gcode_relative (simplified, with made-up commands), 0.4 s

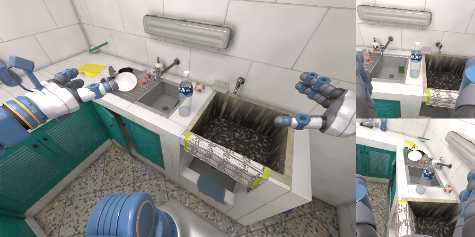R 415 -66 1364, 20 97 -12, 95 -17 25, 115, tips 0 -72 116, 15 70 117, -15 70 117. L 194 380 1388, 100 4 -7, 5 -99 13, 115, tips 0 72 116, 15 -71 117, -15 -71 117. Camera 48 41 1580, 59 35 -73, 52 -86 0

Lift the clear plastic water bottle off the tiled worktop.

T1 G91 G1 X7.7 Y27.0 Z-5.2 A-4.5 B10.9 C-4.5 S114.6
T2 G91 G1 X60.6 Y7.3 Z-44.9 A1.3 B-1.0 C-3.7 S114.6
